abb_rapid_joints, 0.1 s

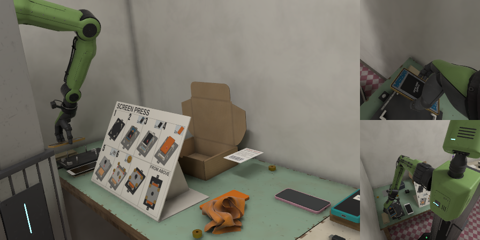R joints -61 65 95 -10 81, 175 -473 86, -15 10 -98, 95 -27 -17, 63, tips 15 7 124, 24 85 125, 6 85 125, -10 43 55. Torso joints 858. Base. Camera -1026 554 528, 50 -82 -26, -86 -50 -10
MoveAbsJ [-60.6,64.6,95.4,-10.5,80.6], vmax, fine, tool0;
g_MoveTo 63.5;
Set_thumb [15.2,6.7,124.3];
Set_index [23.9,85.1,125.4];
Set_middle [6.2,85.4,125.0];
Set_ring [-10.1,42.8,55.4];
Set_torso [858.0];
Set_base [0.0,0.0,0.0];

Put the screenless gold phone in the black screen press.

MoveAbsJ [-60.2,64.3,95.4,-10.8,80.7], vmax, fine, tool0;
g_MoveTo 48.5;
Set_thumb [16.0,19.6,124.1];
Set_index [23.5,78.2,125.3];
Set_middle [6.0,78.9,124.0];
Set_ring [-10.1,42.8,55.3];
Set_base [-13.6,0.4,-4.0];
